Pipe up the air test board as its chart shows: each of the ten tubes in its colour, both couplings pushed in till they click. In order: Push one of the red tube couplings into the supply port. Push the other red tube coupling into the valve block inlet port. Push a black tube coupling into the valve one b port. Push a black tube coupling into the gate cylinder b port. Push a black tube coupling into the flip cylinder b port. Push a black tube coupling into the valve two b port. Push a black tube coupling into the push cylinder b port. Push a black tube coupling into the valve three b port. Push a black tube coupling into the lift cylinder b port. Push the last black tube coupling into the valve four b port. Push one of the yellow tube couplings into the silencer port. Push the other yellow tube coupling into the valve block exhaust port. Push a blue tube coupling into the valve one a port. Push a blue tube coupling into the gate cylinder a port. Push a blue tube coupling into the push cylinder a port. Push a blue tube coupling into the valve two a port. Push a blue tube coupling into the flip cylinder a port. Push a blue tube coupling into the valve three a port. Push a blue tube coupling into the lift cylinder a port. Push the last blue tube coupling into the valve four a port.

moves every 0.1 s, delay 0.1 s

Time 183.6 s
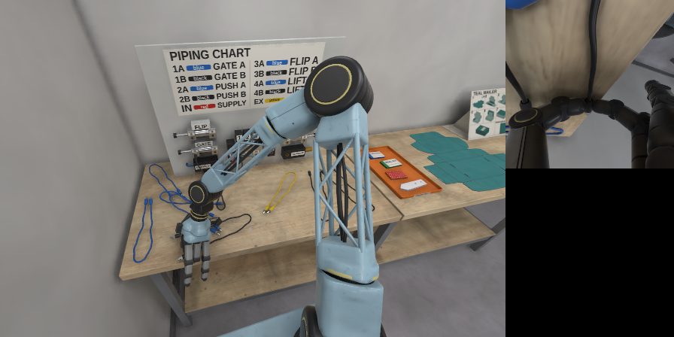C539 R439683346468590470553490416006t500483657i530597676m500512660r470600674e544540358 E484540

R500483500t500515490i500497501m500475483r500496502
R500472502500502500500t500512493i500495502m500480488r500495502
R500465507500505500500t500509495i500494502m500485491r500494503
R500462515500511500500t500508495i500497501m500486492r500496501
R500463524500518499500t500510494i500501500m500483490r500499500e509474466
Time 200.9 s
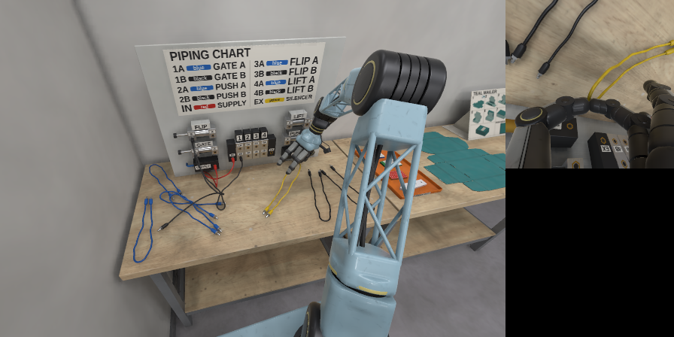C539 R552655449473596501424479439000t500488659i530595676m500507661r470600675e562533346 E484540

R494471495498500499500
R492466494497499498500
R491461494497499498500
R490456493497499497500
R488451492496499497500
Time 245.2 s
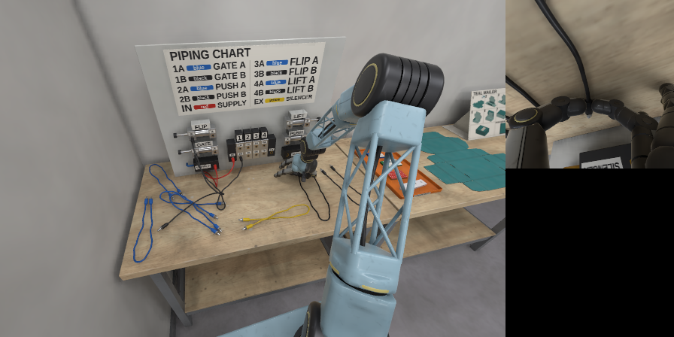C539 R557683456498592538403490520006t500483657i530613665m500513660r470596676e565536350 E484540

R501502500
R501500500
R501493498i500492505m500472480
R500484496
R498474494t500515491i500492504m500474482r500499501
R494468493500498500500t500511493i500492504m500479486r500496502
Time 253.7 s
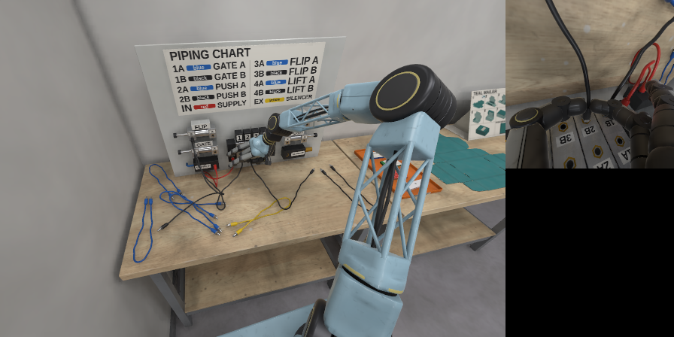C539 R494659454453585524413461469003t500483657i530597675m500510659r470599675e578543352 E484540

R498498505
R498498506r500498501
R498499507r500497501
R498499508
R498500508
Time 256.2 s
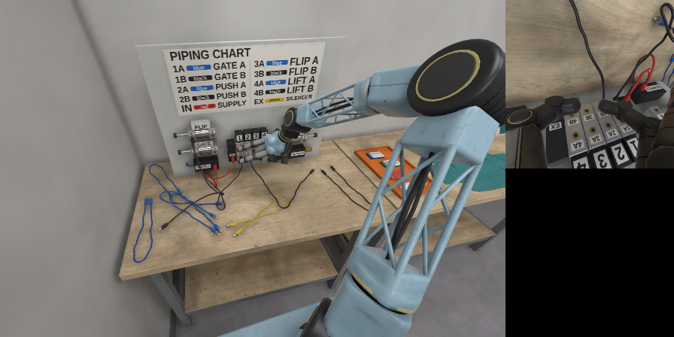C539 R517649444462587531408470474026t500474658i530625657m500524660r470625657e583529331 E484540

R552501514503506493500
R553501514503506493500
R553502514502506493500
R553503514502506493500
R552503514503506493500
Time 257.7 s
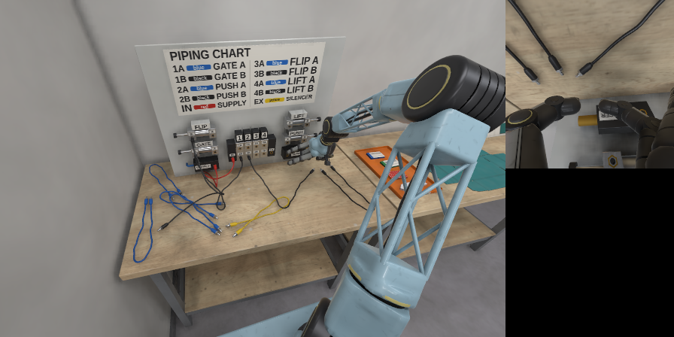C539 R574663464492590544400495493026t500474658i530625657m500524660r470625657e586535339 E484540

R499499500
hold
hold
R500504498497502500500t500496500m500504500
R501510495494505501500
R502516492491508502500
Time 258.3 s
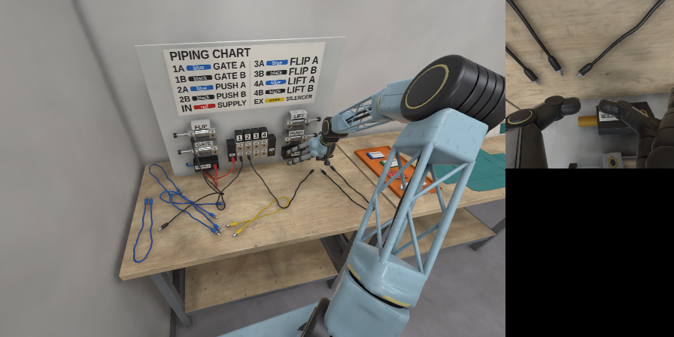C539 R574664464493591542400495495029t500473658i530625657m500525660r470625657e585536341 E484540

R503519490489510502500
R502517492489508502500
R501513494492506501500
R501506496496503501500
R500502498
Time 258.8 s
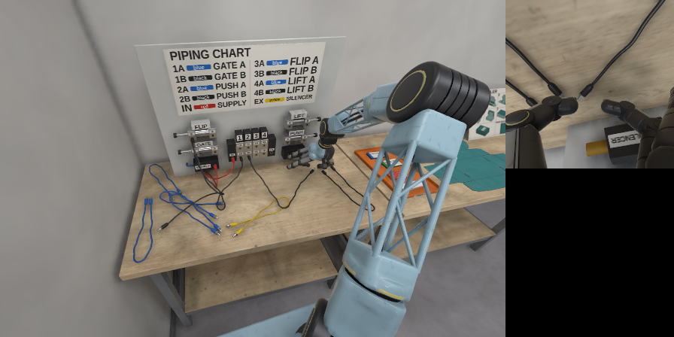C539 R575673459495596527401492510034t500470658i530625657m500528660r470625657e583540346 E484540

hold
hold
R500506502503500499500
R499512504506500499500
R498517506508500499500
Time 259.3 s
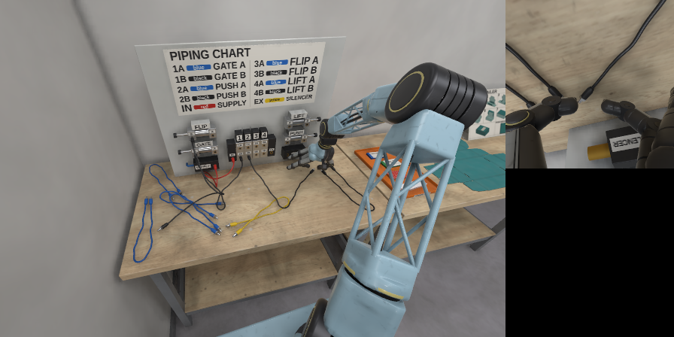C539 R575675460495595529401492510034t500470658i530625657m500528660r470625657e583540347 E484540

R498518506508500499500
R499514504
R500508503502500500500
R500505502
R499505501
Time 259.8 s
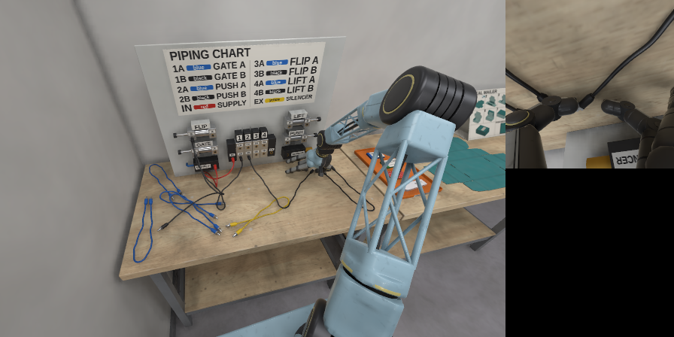C539 R575682462496593537401492509034t500470658i530625657m500528660r470625657e582542349 E484540

hold
R500501500
hold
Rt500505500m500497500
R500501500t500507500m500495500
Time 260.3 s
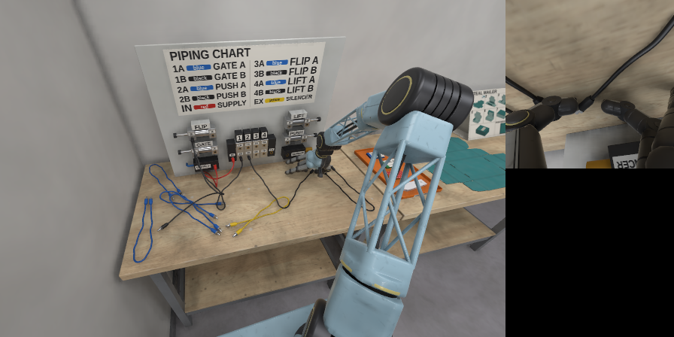C539 R574683463496593538401492509033t500470657i530625657m500528660r470625657e582543350 E484540

hold
Rm500495500
Rt500502501m500495500
Rm500495500
Rt500502500m500495500
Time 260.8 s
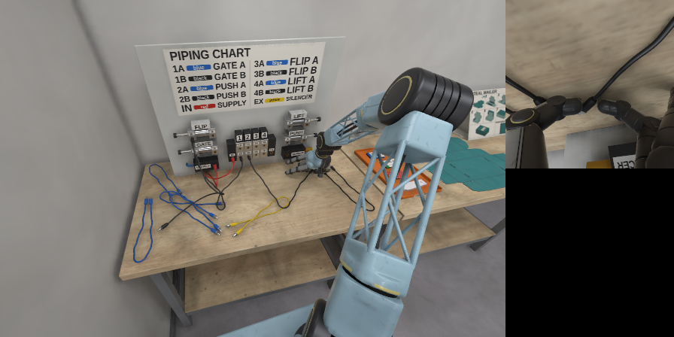C539 R574683463496593538401492509020t500477658i530625657m500520660r470625657e582543350 E484540

Rt500503500m500495500
Rt500504500m500495500
Rt500499500m500499500
Rt500505497i500497503m500491495r500497503
Rt500511493i500493506m500482488r500495505
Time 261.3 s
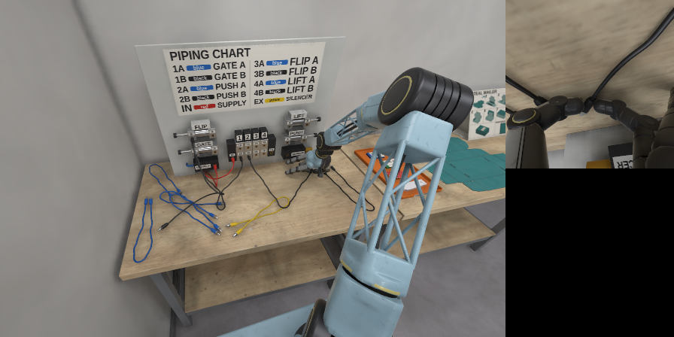C539 R574683463496593538401492509013t500479658i530625657m500516660r470624657e582543350 E484540

Rt500516491m500476484r500493506
Rt500512493i500492506m500484491r500492506
Rt500510495i500492506m500487494r500492506
R501501500t500509496i500492506m500489495r500492506
R501502500t500511495i500492506m500486493r500492505
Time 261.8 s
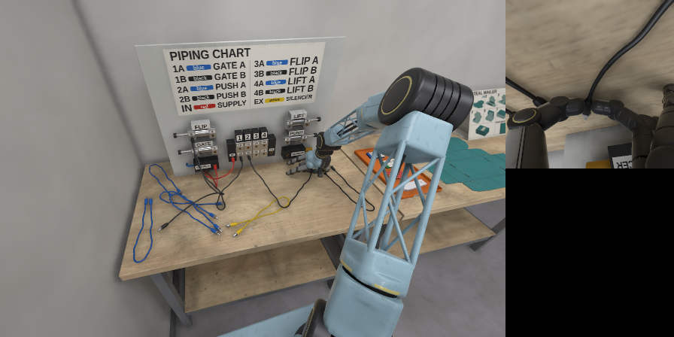C539 R574683463495593537401491509007t500481657i530617663m500512658r470615665e583543350 E484540

R501503500t500512493m500483491r500492505
Rt500513492m500481489r500492505
Rt500515491i500492506m500478487r500492505
Rt500516490m500477485r500492505
Rt500517490m500475485r500494503
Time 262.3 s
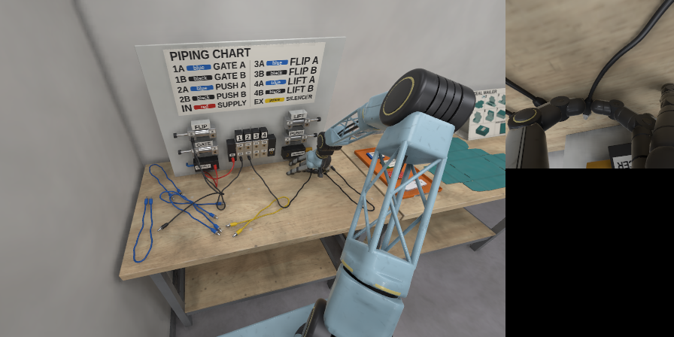C539 R574683463495593537401491509007t500482657i530616664m500512659r470602673e583543350 E484540

hold
hold
R500502500t500517489i500492506r500498501
R501500499
R501494497
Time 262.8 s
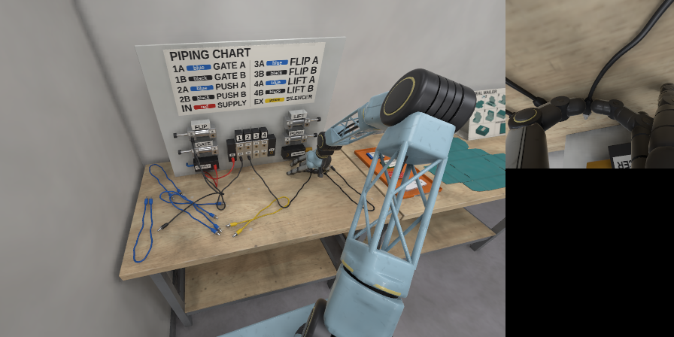C539 R574683463495593537401490509006t500482658i530615665m500512659r470597676e583543349 E484540

R502485494
R501474491500499497500
R501464488499497496500t500515491i500498501m500479487r500498501
R498457486497494491500t500511493i500498501m500484491r500497501
R496453486494490485500t500509495m500488494
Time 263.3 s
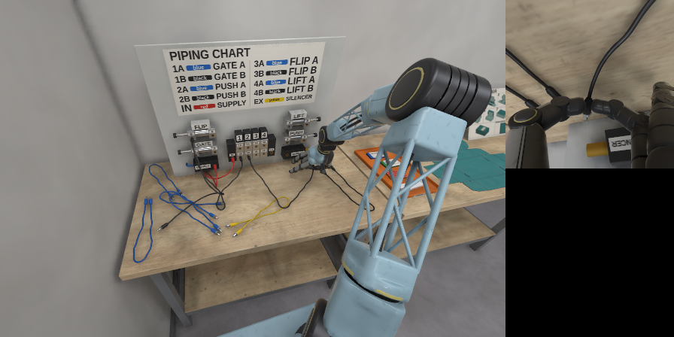C539 R575670458498593537400495507006t500482658i530607671m500512660r470595676e578533340 E484540

R490452488492486478500t500511494i500497502m500485492e462476484
R488454490492485473500t500514492i500497502m500481489r500500499e463480488
R488464498495487474500t500515491m500478486r500501499e465488496
R488475508497490478500t500516490i500500499m500476483
R490491518498494486500i500501499m500474482
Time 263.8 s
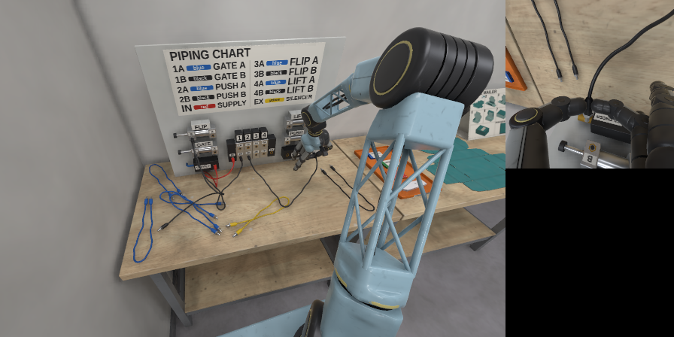C539 R571648453528591530408535481005t500483657i530604673m500512660r470593677e560524335 E484540

R492502525499498493500i500500499r500501500
R495507525i500496502m500476483
R495506521t500512493i500493503m500480488r500498501
R497503513t500508495i500492504m500485491r500496501
R498501507t500507496m500488493r500498501
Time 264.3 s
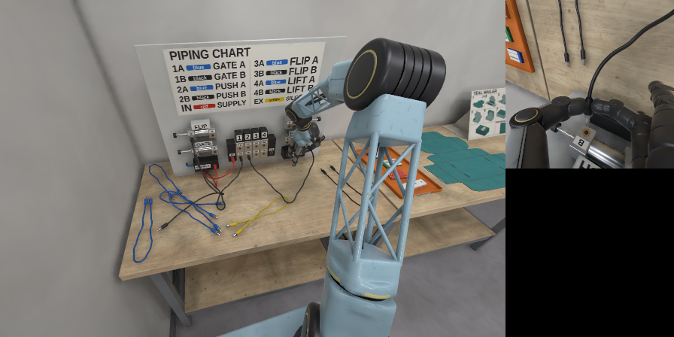C539 R567648465536589530412543478005t500483657i530599674m500512660r470594677e557530345 E484540

R499500503i500495502
Rr500502499
hold
R500500500500499500500
Ri500501499r500502500
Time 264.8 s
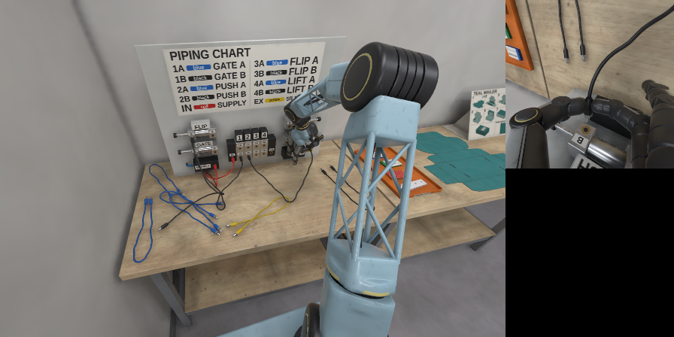C539 R567649466536588530413543477005t500483658i530593677m500512661r470593677e557531346 E484540

hold
hold
R501499500498501499500
R501498500496501499500
R500498501495501499500
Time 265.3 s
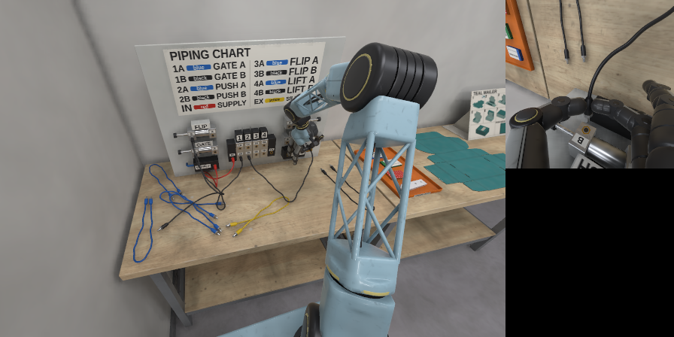C539 R567648466537589527413543477006t500483658i530594676m500512661r470595677e557531346 E484540

R501498500495502499500
hold
R500500500498501500500
hold
R500500500500500500500
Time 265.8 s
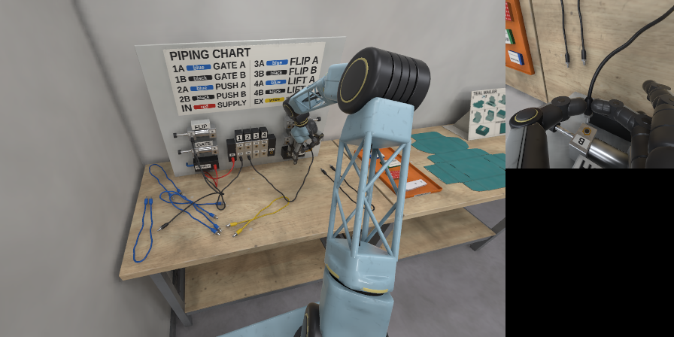C539 R567648466538590522413542476006t500483658i530594676m500512661r470595677e557533349 E484540

hold
hold
R499499502500500501500
R497497505499500503500
R497496506498499504500
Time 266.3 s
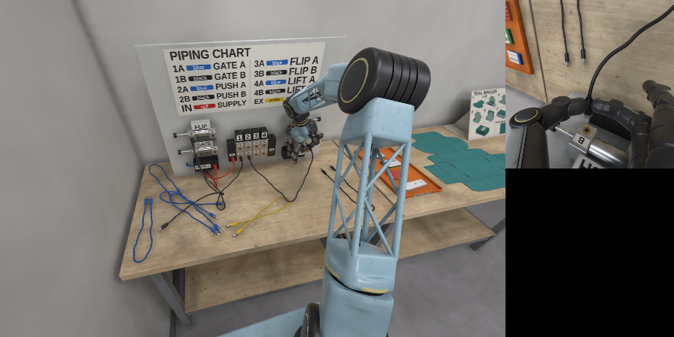C539 R566647467536591522412541476006t500483658i530594676m500512661r470595677e558534349 E484540

R497497506498499505500
R498499506
R499500505
R500501503
hold
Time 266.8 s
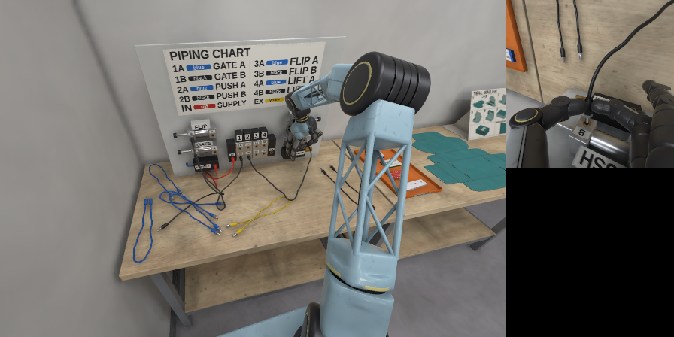C539 R565647470532593520410536475006t500483658i530594676m500512661r470595677e560536351 E484540

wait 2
Rt500507496m500487492
hold
R500500501
R500502503500501501500
R500503503
R500502503
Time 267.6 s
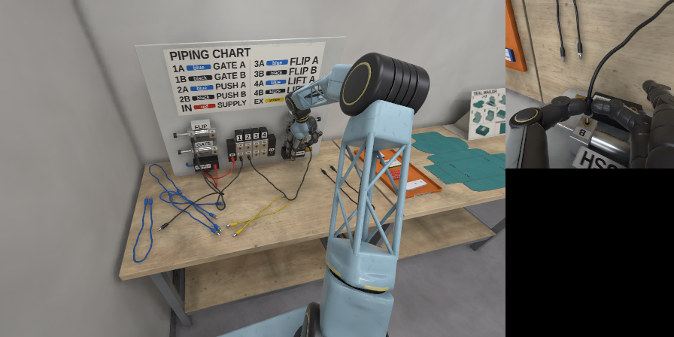C539 R566647470531593520410536475006t500483658i530594676m500512660r470595677e560537352 E484540

R500501502
R500501503
R499500503501498500500t500508495i500501500m500484490
R498497503503497501500t500510494m500482488
R498495503505496502500t500512493m500479486
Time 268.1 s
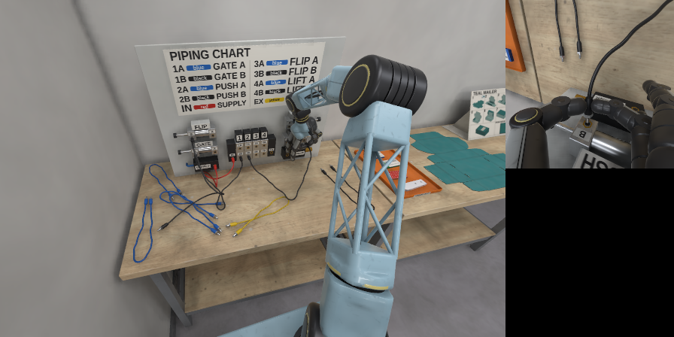C539 R566648471531593521410536474005t500483658i530595676m500512660r470595677e561536351 E484540

R498495503506495502500t500513492m500477484
R497494503506495502500t500515491m500475482
R498495501506496502500t500514491i500499501m500476482
R497495502505497501500t500515490m500475481
R496495503t500516490i500499500m500473480
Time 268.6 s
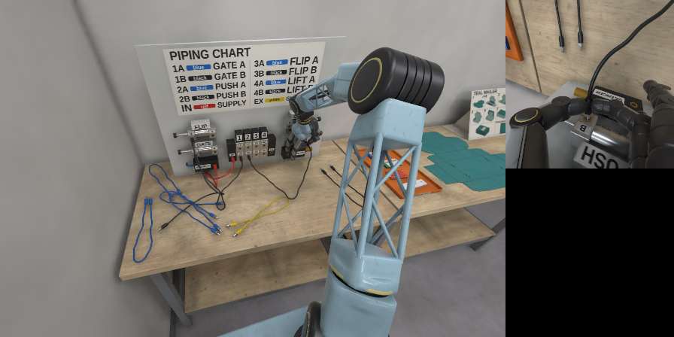C539 R565647472526591532411535471005t500483658i530595676m500512661r470595677e562533347 E484540

R496496504
R497496503
hold
hold
R500500500500500500500
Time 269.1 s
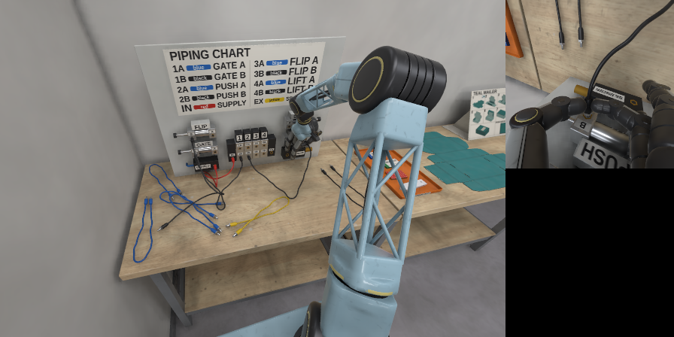C539 R565646473526591533411536471006t500483658i530594676m500512660r470595677e562533347 E484540

hold
hold
hold
R498498501496501499500t500513492m500478485
R498497502493502498500t500505497m500491495
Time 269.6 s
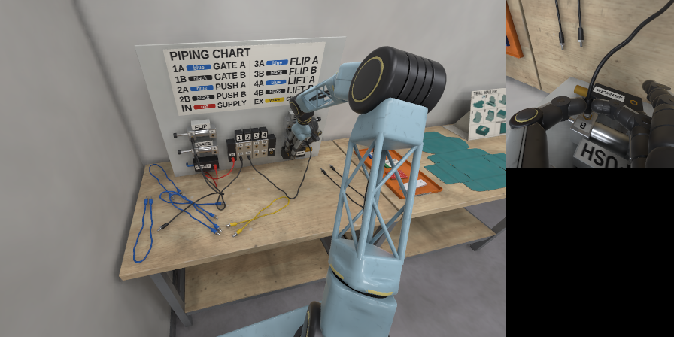C539 R565646473526591532411536471006t500483658i530594676m500512660r470595677e562534348 E484540

R499499499499501500500t500499500m500500501
R500502495506499502500m500500501
R502505492510498502500m500501500
R502507492509497503500t500499500
R501504494506498502500t500498500i500502499m500503499r500502499
